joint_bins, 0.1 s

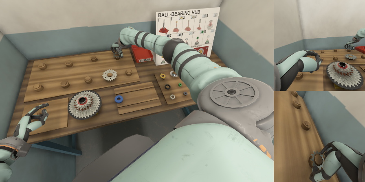R joints 62 44 -59 46 90 -47 11, 663 -319 30, -4 1 -100, 98 21 -3, 29, tips 13 12 91, 13 70 92, 5 38 53. L joints 0 23 -13 137 50 -72 66, 388 110 137, 17 -68 -71, -98 -5 -19, 0, tips 28 -65 80, 24 -92 101, 4 -34 54. Torso joints 281. Base. Camera 95 -42 577, 41 -34 -84, -58 -81 5

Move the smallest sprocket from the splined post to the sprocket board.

128 127 129 126 129 130 124 46 128 128 128 128 128 128 128 128 128 128 128 128 128 128 128 128 0 128 128 128 128 128 128 128 128 128 128 128 128 128
